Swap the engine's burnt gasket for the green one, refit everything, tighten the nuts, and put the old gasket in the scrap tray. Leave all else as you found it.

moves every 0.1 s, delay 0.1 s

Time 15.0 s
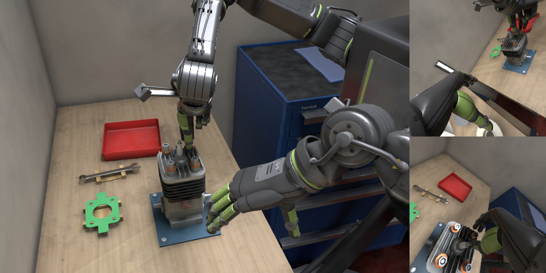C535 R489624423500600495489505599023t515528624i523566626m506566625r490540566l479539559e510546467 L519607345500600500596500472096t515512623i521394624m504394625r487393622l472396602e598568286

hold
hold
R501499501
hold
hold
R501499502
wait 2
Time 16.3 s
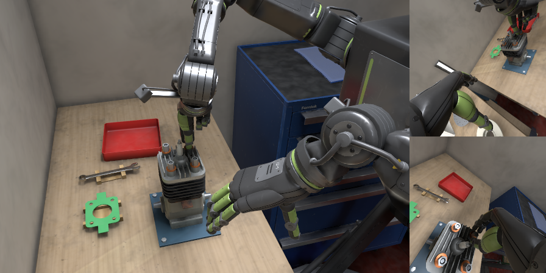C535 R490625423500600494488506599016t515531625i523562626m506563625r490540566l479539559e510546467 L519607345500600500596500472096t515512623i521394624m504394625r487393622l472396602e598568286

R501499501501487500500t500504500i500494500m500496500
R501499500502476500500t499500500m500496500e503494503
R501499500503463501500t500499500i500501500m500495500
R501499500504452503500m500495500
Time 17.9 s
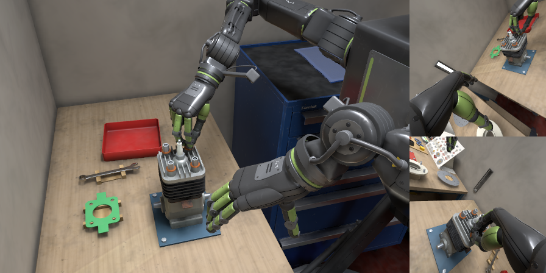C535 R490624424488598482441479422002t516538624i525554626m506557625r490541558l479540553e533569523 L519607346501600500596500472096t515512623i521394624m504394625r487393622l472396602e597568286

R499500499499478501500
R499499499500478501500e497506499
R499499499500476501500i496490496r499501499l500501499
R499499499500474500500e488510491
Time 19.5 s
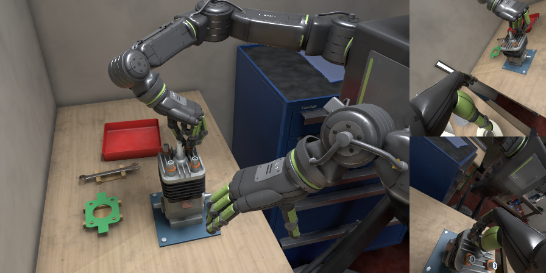C535 R489625423502600497598499519002t516537624i525552625m507557625r490543556l478542551e505571479 L519607346501600500596500472096t515512623i521394624m504394625r487393622l472396602e598568286

R502498501500458504500
R502498501500470502500e500492490
R501499502500485501500
Rt501517494i496492496m499493496
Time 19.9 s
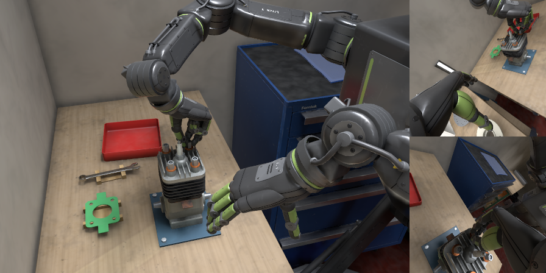C535 R489625422498600496574504567003t515537624i525552625m507557625r490543556l478542551e505564471 L520607345500600500596500472096t515512623i521394624m504394625r487393622l472396602e598568286

Rt501515495i496493497m499494497
R501498501t502517494i497492497m500493497
Rt502513496i498494498m500495498
Rt501504499i500498499m500498499
R502499501500501500500t500499500i500501500m500501500
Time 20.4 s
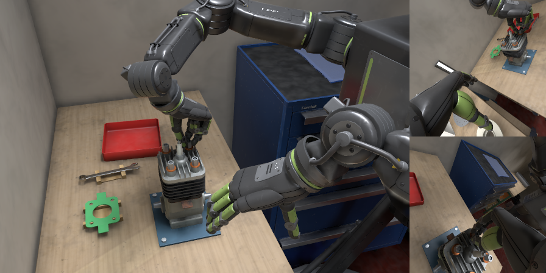C535 R489625423497600497572504569003t515536624i524553626m506557625r490543556l478542551e505563471 L519607345501600500596500472096t515512623i521394624m504394625r487393622l472396602e598568286

R502499501500502500500t500497500i500503500m500504500
R502499501500504500500t500495500i501507500m500506500
R501499500500513499500t501495499i500511499m500507500r500500503l500499501
R501499500501526498500i500510499m500503500r500497506l501498505
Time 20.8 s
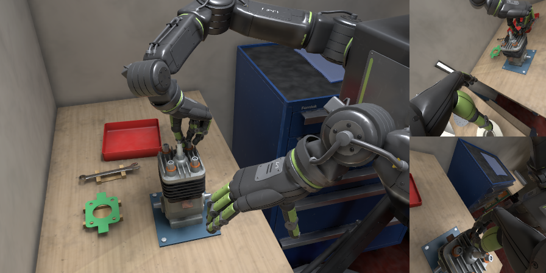C535 R490625423498600497576504565012t514532625i525557625m506561624r490543556l478542551e505564471 L519607346500600500596500472096t515512623i521394624m504394625r487393622l472396602e598568286

R500499500502539496500t501500500i499505500m501500501r500499504l500498504e501504508
R499500501502549495500i499500501r500497504l501498506
R499499501500554494500r500498503
R500500502499554493500t500501500r500498503l501500504e508508536
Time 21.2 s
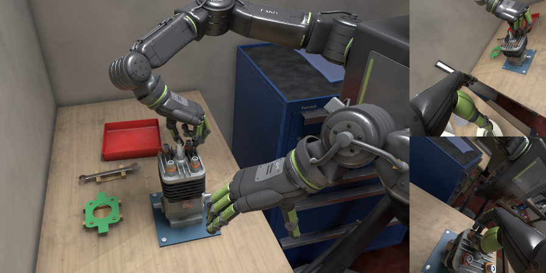C535 R489625422504600499600496507018t515530624i524564625m507563625r490540562l478539556e505566475 L519607345501600500596500472096t515512623i521394624m504394625r487393622l472396602e598568286

R501499503497554493500r500500502l501500502
R502499503496554494500e520505552
R502499503495554495500r500501501l500500501
R502499502495554496500r500501501e534505556
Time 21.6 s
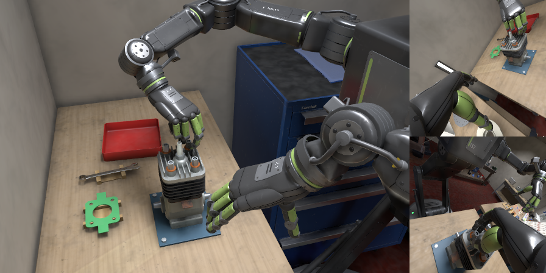C535 R489624423510599489572485432016t515531624i524563626m507563625r490539565l479539559e511569495 L519607346500600500596500472096t515512623i521394624m504394625r487393622l472396602e598568286

R503500502495554498500r500501501
R504499501496552500500e538501543
R504498499497540500500
R504498498498528501500
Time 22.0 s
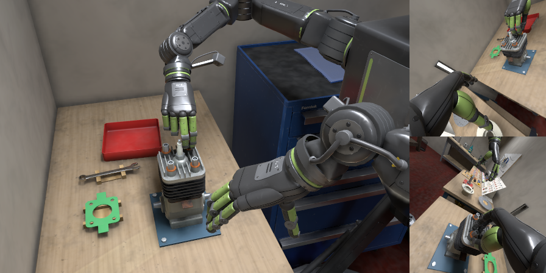C535 R488625424502598479509479403016t515531624i524563626m507563625r490540566l478539560e527570517 L519607346501600500596500472096t515512623i521394624m504394625r487393622l472396602e598568286

R502499498500524501500
R502499498500523500500
R502499499500523499500m499502500
R502499499500522499500e504502504
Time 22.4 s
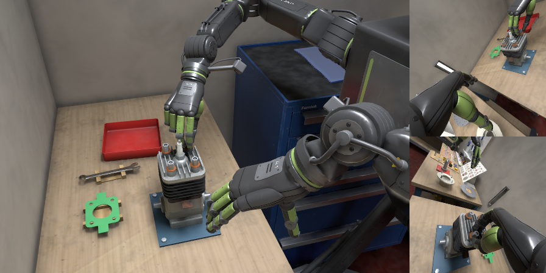C535 R489624424492597478467477408016t515531624i524563626m507562625r490540566l478539560e533570523 L519607346501600500596500472096t515512623i521394624m504394625r487393622l472396602e597568286

R502498499501522500500
R502499499501523500500e497506499
R501498499501523500500
R501499500502527498500
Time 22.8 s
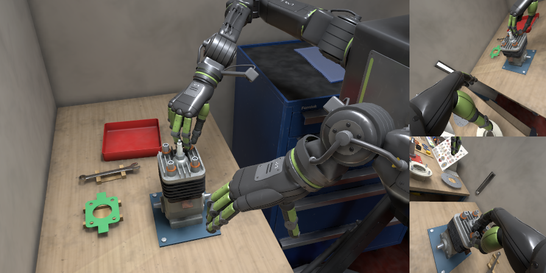C535 R490625423487598482439478424016t515531624i524563626m506563625r490540566l478539560e534571523 L519607346501600500596500472096t515512623i521394624m504394625r487393622l472396602e598568286

R500498499502534498500
R500498498502539497500
R500498497501545496500e461481452
R499498498501551494500
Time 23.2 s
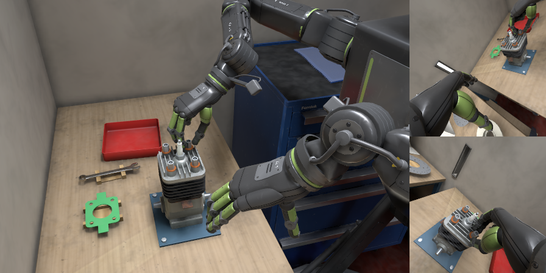C535 R490625423486599492408484465016t515531624i524563626m506563625r490540566l478539560e525569515 L519607346501600500596500472096t515512623i521394624m504394625r487393622l472396602e598568286

R499498499501555493500e464483435
R500499499500555492500
R501499500499554493500e483483447
R501500501497554493500e492474453
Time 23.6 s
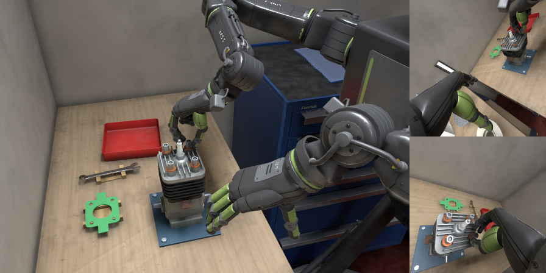C535 R489625423495600500410495543017t515531624i524563626m506563625r490540566l478539560e510562490 L519607345501600500596499472096t515512623i521394624m504394625r487393622l472396602e597568286

R500498501497546495500e497479466
R501498501498534497500e500485477
R501499502499520499500
hold
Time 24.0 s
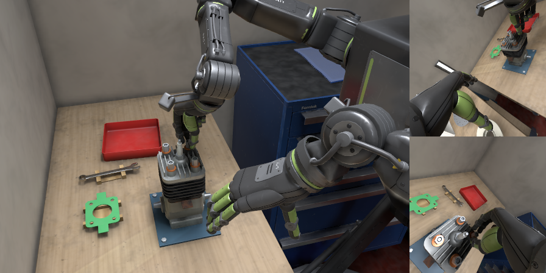C535 R490625423500600497451503587017t515531624i524563626m506563625r490540566l478539560e508553475 L519607345500600500596500472096t515512623i521394624m504394625r487393622l472396602e598568286

R501499501
hold
Rt500504500i500496500m501497500
Rt500505500i500494500m501495500
R501499500500499500500t500505500i500494500
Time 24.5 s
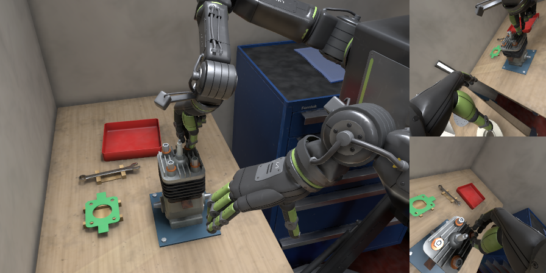C535 R490625423500600497454503589016t515532624i524562626m506563625r490540566l478539560e508553474 L519607346500600500596500472096t515512623i521394624m504394625r487393622l472396602e598568286

R501499500500498500500t500499500i500494500m500495500
R500499501500497500500t500499500i500494500m500495500
R500499501500489500500t500505499i500497499m499498499e502496503
R501499500501479501500t501511497i499497498m499497498r500500498l500500498
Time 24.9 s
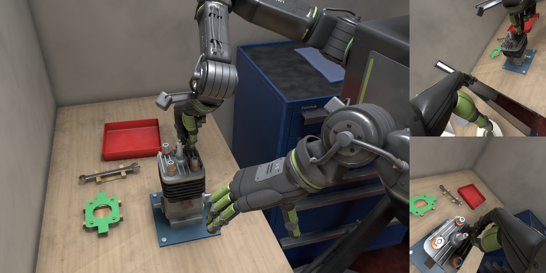C535 R490625423501600497451503587008t515533625i524555626m507558626r490540566l478539560e508553474 L519607346500600500596500472096t515512623i521394624m504394625r487393622l472396602e598568286

R502499500503465503500t501513496i499498498r500500497l501500497
R502499500504452505500t500512496i499496498m500496498
R502499501503447507500t500512497m500495498r500500497l501501497e512500539
R502499502501446507500t500512496i499494498m500494497r500500497
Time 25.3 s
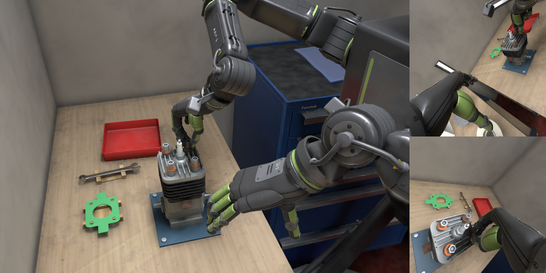C535 R490625422497600501415497552005t516536624i524555625m506557625r490540563l479539557e511551481 L520607345500600500596500472096t515512623i521394624m504394625r487393622l472396602e598568286

R502500502500445507500t500514496m500493497l501500498e524523564
R502500502499445508500t500514495i498494498r500500497l500500498
R501499502498451507500l500500498
R500500502497458504500r500501497l500500498
